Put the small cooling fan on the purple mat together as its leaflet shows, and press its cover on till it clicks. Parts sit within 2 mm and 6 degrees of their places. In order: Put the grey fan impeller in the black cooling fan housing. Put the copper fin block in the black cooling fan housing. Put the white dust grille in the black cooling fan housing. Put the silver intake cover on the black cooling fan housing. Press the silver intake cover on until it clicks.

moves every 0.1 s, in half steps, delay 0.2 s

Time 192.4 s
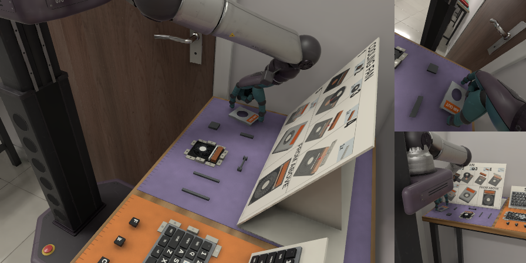C537 R537619430498600501425498566058t515497624i515596625m507544574r490540566l478539560e484532395

hold
hold
Rt500506500i501495500
hold
Rt500506500i500496500
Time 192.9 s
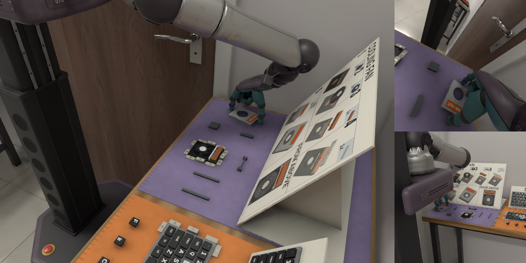C537 R537620430499600501425499566058t515497624i515596625m507544574r490540566l478539560e484532395

Rt500507500i500495500
Rt500507501
R496498501502500499500t500508501i500495500
Rt500507501i500497500r500500499l501500499
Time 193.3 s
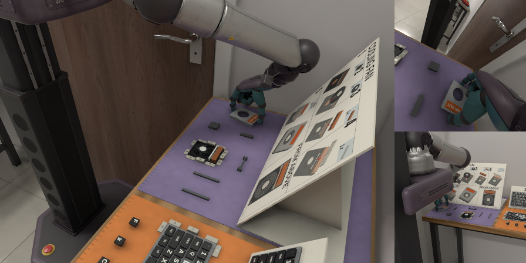C537 R538620430499600501425499566051t515500624i515590625m507544574r490540566l478539560e484532395

Rm500500498r500500497l501500498
R497500500500500500500m500500497l500500497
Rm500500497r500500497
hold
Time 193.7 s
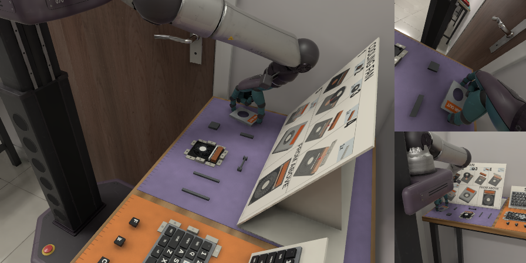C537 R537620430499600501425499566050t515502624i515589625m507544573r490540565l479539559e483532395

hold
R496498498
hold
R497492500t500505500m500500499r500501499l501501499
R497486500
R497478500
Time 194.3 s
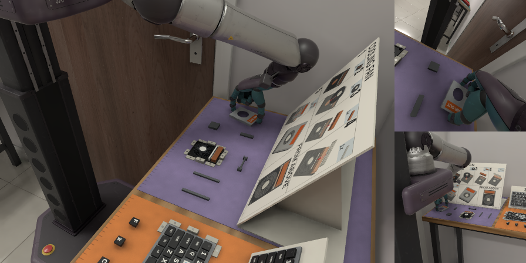C537 R537620430499600501425499566050t515502624i515590625m507544570r490540562l479539556e483532394

R496468495
R488450486500496500500
R476436471500494500500
R457446445500488500500
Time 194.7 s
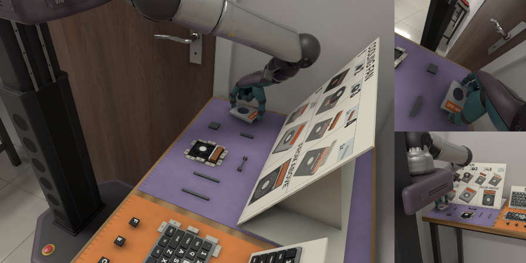C537 R537615429499600501424499565050t515503624i515590625m507544570r490541561l479540556e483529392

R438468419501484502500e450480427
R425488404501480502500
R419494398501478502500
R419498398500478500500
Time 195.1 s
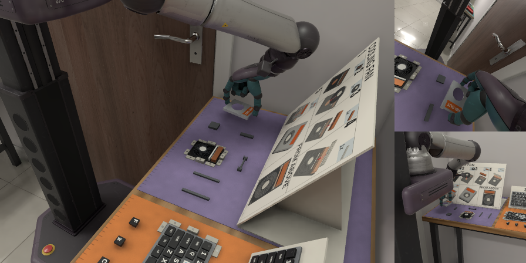C537 R529608418499600501419499559050t515503624i515590625m507544570r490541561l479540556e476524380

R419502398500478500500e437484438
R423514402500480500500e439494446
R429526409498484501500e447504458
R445532428498490501500
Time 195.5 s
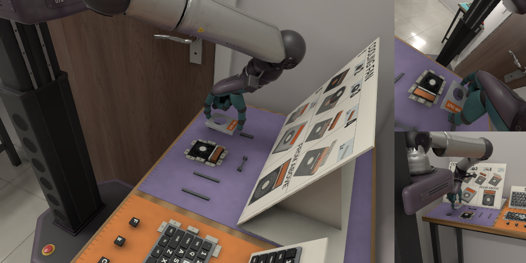C537 R516609401500600501412499548050t515503624i515590625m507544570r490541561l479540556e465521369

R460532450498494501500
R478522474
hold
hold
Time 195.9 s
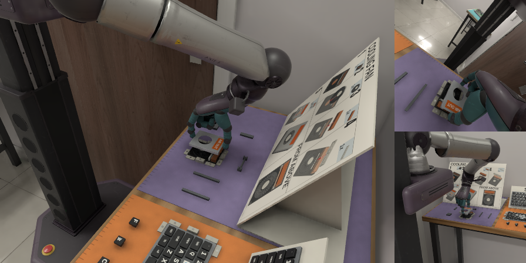C537 R508614390499600500410499544050t515503624i515590625m507544570r490541561l479540556e459522365

R497500500
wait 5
R500500503
hold
hold
hold
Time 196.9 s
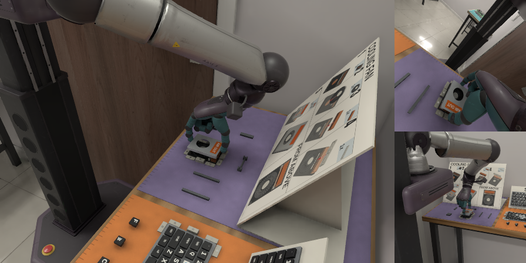C537 R508615390499600500410499544050t515503624i515590625m507544570r490541561l479540556e459523365

R497498500
hold
R497500500
R497506500
R498512501
R498512501
R498510501
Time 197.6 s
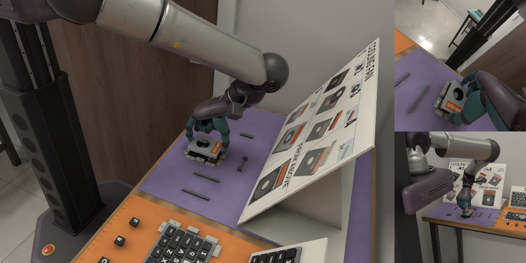C537 R508615390499600500410499544050t515503624i515590625m507544570r490541561l479540556e459523365

R499508498
R497506500
hold
hold
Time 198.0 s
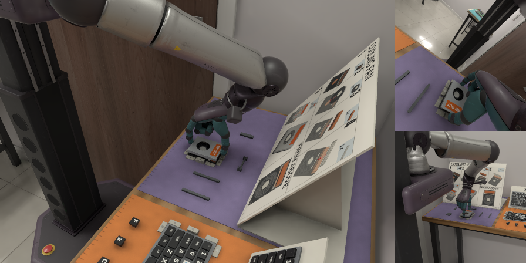C537 R508617390499600500410499544050t515503624i515590625m507544570r490541561l479540556e460524366

R498500501
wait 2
Rt500502500i500498500
Rt500499500i500499500
Rt500498500i500502500
Rt500496500i500504500
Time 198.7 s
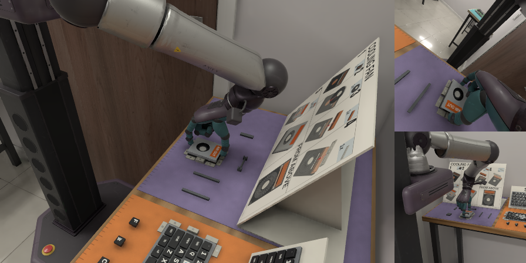C537 R508618390499600500410499544050t515502624i515591625m507544570r490541561l479540556e460524366

Rt500495500i500506500m500500501r500500501l500500501
Rt500497500i500504500m500500503r500500502l500500502
Rm500500503r500499503l500499503
Rt500501500m500500503r500499503
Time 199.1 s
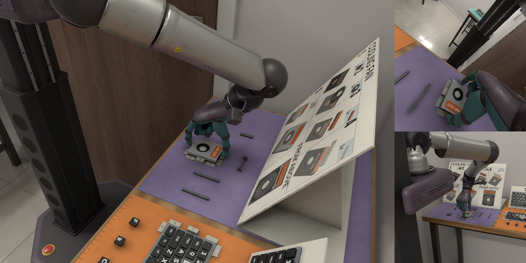C537 R508618390499600500410499544058t515497624i515596625m507544571r490541563l479540556e460524366

R497494500i500499500
R497486500500502497500l500500501
R497480500
R499478498
